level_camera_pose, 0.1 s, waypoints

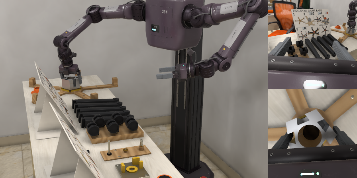R -390 673 2224, 11 94 34, 95 0 -30, 105. L 121 455 1628, -97 15 17, 17 2 98, 110. Base. Camera 735, 0 31 95, 100 0 0
R403668806511594534595500470105 L530614657403515517517502598110 B500500500

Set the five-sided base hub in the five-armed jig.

R403668806510594533596500471093
